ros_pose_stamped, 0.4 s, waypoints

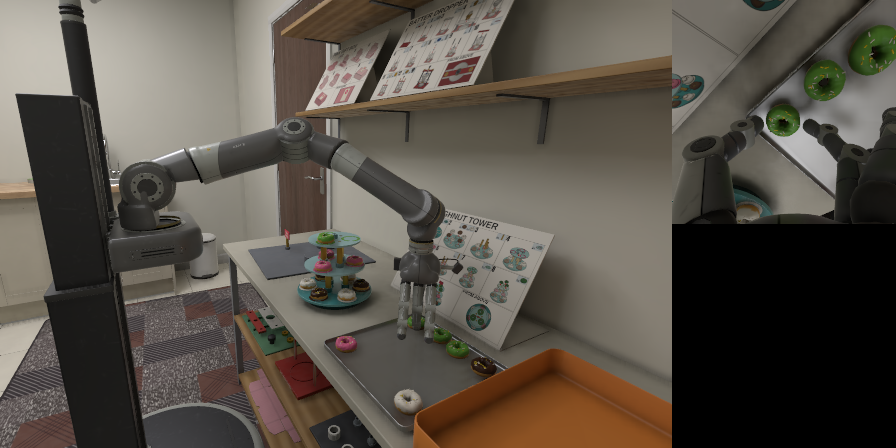R 635 -362 797, 1 0 -100, -69 -72 0, 53, tips 0 -40 176, 30 124 157, 0 37 178, -30 124 158. Base. Camera 52 -991 1246, 46 85 -24, 88 -48 0
pose: {position: {x: 0.6349, y: -0.3620, z: 0.7973}, orientation: {x: 0.928, y: -0.372, z: 0.004, w: 0.001}}
gripper: {position: 0.0533}
thumb: {thumb_x: 0.0000, thumb_y: -0.0400, thumb_z: 0.1757}
index: {index_x: 0.0303, index_y: 0.1240, index_z: 0.1574}
middle: {middle_x: 0.0000, middle_y: 0.0367, middle_z: 0.1781}
ring: {ring_x: -0.0303, ring_y: 0.1237, ring_z: 0.1575}
base: {forward: 0.0000, left: 0.0000, turn_left: 0.000}

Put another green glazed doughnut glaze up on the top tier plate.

pose: {position: {x: 0.6351, y: -0.3623, z: 0.7875}, orientation: {x: 0.928, y: -0.372, z: 0.003, w: 0.000}}
gripper: {position: 0.0523}
thumb: {thumb_x: 0.0000, thumb_y: -0.0377, thumb_z: 0.1757}
index: {index_x: 0.0303, index_y: 0.1251, index_z: 0.1573}
middle: {middle_x: 0.0000, middle_y: 0.0353, middle_z: 0.1780}
ring: {ring_x: -0.0303, ring_y: 0.1245, ring_z: 0.1572}
